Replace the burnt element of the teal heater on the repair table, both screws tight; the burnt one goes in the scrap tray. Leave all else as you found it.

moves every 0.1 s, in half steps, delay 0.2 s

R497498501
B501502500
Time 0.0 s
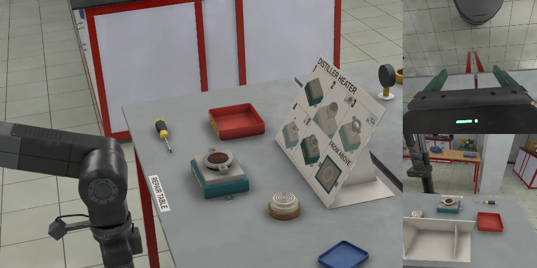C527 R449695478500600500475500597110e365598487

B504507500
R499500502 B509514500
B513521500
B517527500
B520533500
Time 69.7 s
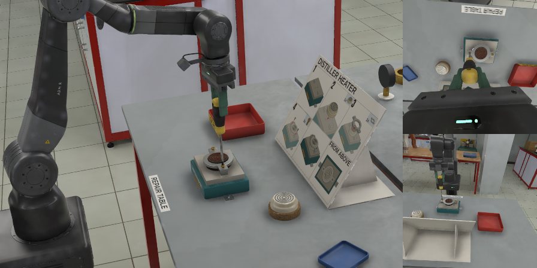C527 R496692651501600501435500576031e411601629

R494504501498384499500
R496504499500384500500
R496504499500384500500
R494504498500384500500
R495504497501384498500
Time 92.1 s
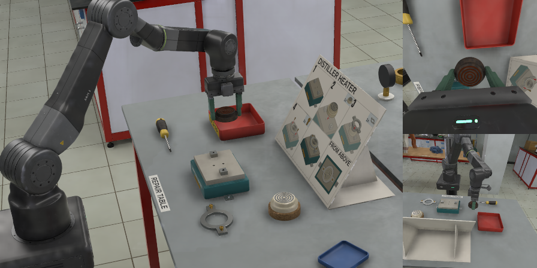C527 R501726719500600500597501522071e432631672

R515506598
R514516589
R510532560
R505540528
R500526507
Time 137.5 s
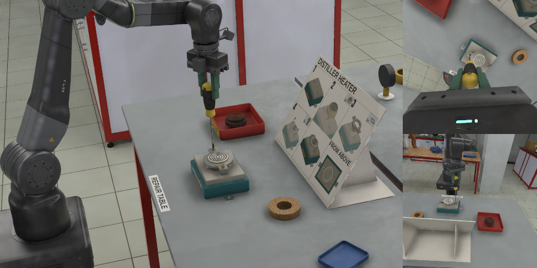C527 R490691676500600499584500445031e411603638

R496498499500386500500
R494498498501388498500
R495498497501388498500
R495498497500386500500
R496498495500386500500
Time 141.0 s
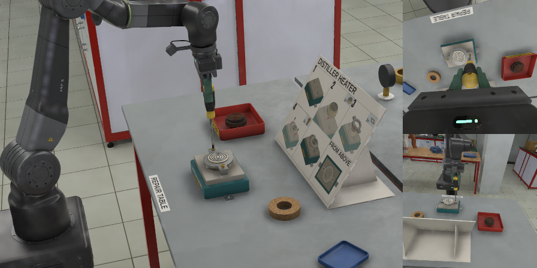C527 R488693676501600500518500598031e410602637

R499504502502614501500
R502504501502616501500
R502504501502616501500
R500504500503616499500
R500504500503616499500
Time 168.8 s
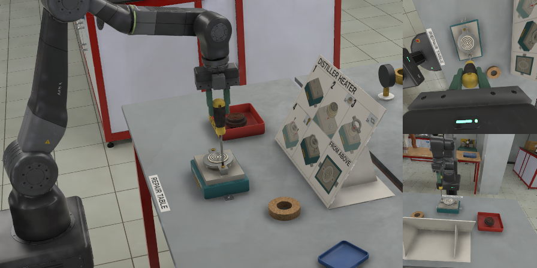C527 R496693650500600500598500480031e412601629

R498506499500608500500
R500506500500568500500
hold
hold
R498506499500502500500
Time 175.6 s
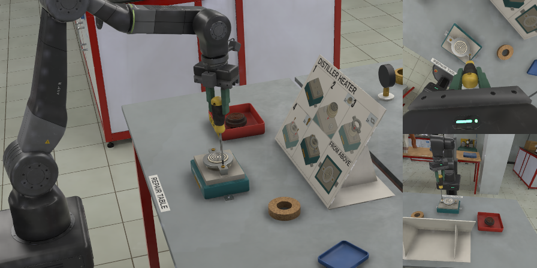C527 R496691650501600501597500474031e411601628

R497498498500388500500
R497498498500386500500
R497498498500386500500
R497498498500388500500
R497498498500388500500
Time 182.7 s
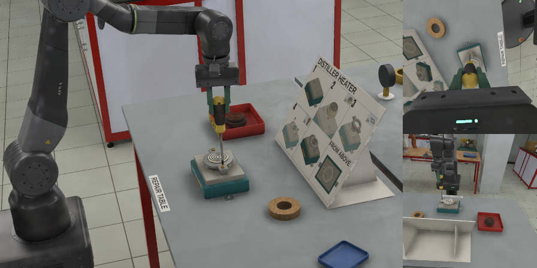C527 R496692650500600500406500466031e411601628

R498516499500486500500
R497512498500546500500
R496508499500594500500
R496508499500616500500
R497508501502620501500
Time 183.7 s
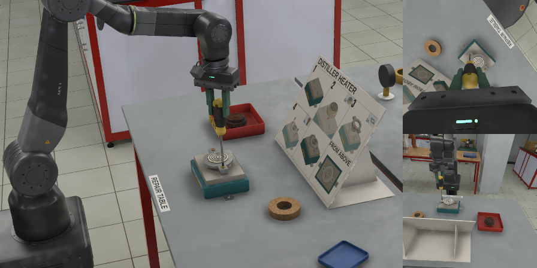C527 R495693649500600500424500565031e412601629

R497508501502622501500
R499508502502622501500
R499508502502614501500
R499508502502574501500
R497508501500530500500
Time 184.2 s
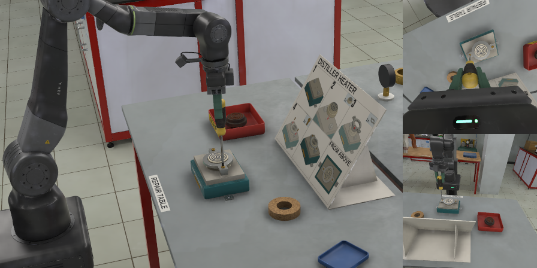C527 R495693650500600501533499594031e412601629

hold
hold
R500506500502548501500
R500504500502584501500
R498494499502562501500
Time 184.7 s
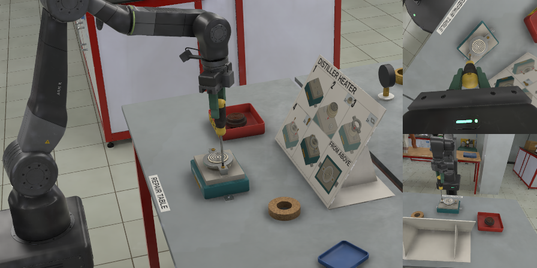C527 R495693650500600501547499588031e412601629

R497480501502522501500
R498462511505488503500
R497448522507460507500
R492466540510434514500
R491494559509420518500
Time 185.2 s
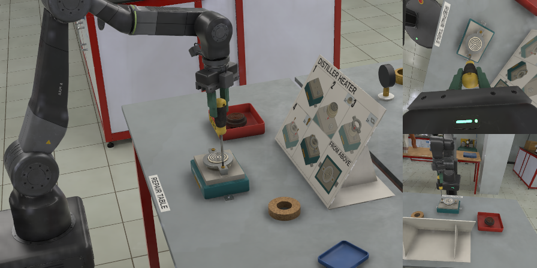C527 R495688652498600503567499574031e411601628

R488504567506414519500
R486506566504412519500
R485506565501412520500
R484508566498412521500
R474514570494412520500
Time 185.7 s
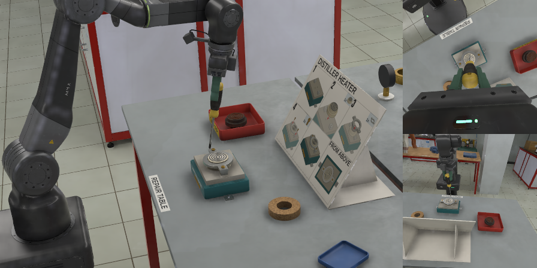C527 R493687668479598499496500600031e421608639

R464522574490412518500
R449530579490420515500
R436538580488428514500
R431542579488434511500
R433542580488436507500
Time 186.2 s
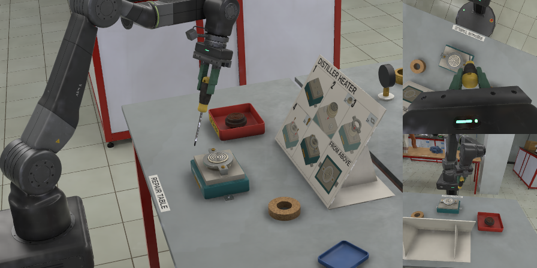C527 R483693688474592471425500566031e422616658

R436540580487438505500
R436542580487438505500
R437544578486440503500
R439542575488444499500
R447542563491456499500
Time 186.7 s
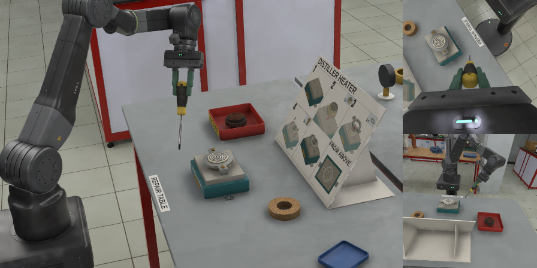C527 R463707713497585447400500506031e411623677

R457540548493470500500
R465542537497480501500
R469538532500488500500
R477530526503494499500
R489524524504498501500
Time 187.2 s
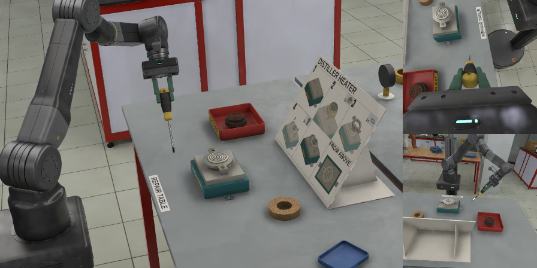C527 R453717726512581443402500479031e403630688

R492530529508500503500
R491536535512500503500
R490544539517502504500
R490546539517502504500
R491550538515500503500
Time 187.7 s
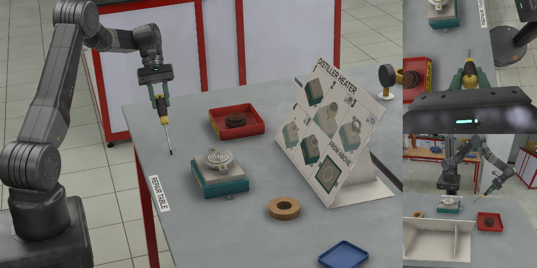C527 R449727736512584448403500477032e402636694

R491552535515500503500
R491554530515500503500
R493552524515500503500
R496548519515500503500
R497544515513500502500
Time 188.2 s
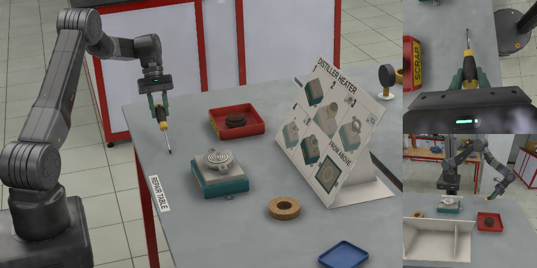C527 R447740744510589456403500477032e403643699

R498538511511500502500
R497532508511500502500
R498518503
hold
R498500499
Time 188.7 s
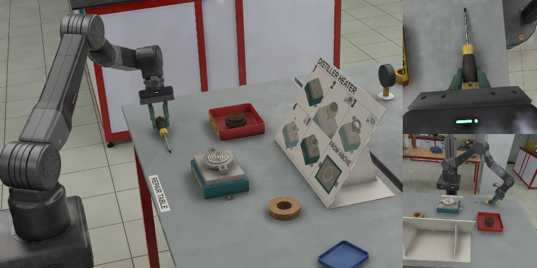C527 R446750748509592462402500478032e403647701

hold
R498500499504500501527
hold
hold
hold
hold
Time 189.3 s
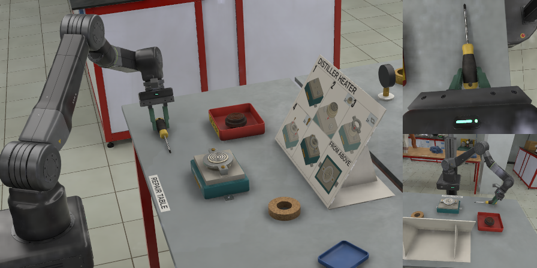C527 R446751748509592463403500477046e403647701

hold
R500494500
R497472508
R495446518502500501522
R494424520506500502500
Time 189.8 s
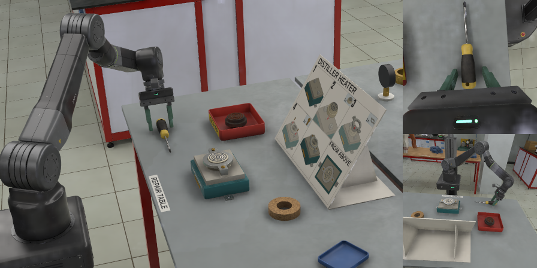C527 R446748749508593464403500478058e403645700

R495412518512500503500
R494406515517500504500
R495404514519500504500
R495418511519500504500
R497438508515500503500
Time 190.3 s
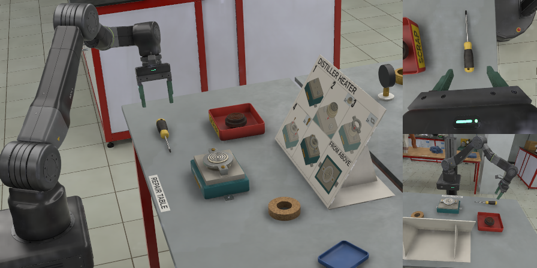C527 R445723754505597477403500477080e401634692

R498468503
hold
R498498499
hold
R499498497
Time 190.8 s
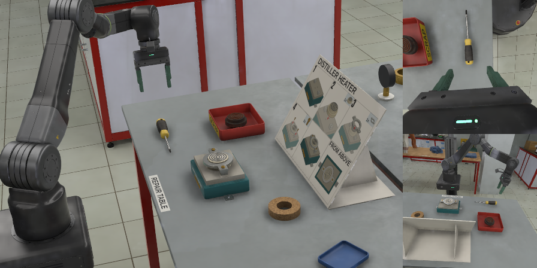C527 R444717755504598482403500477080e400629689

hold
hold
hold
hold
hold
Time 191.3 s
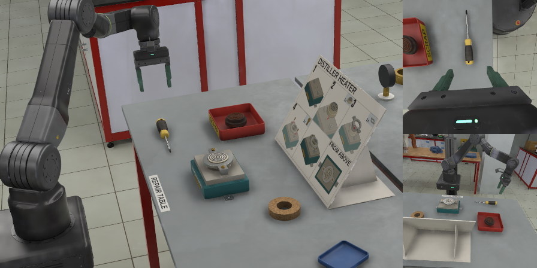C527 R445717755504598482403500477080e400629689

hold
hold
hold
hold
hold
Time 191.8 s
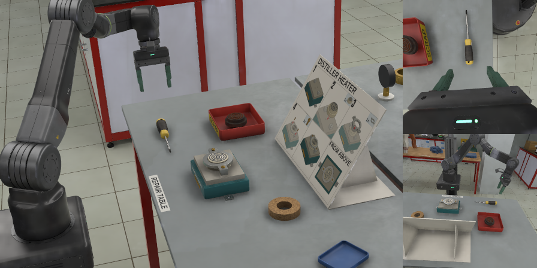C527 R444717755504598482403500477080e400629689

done
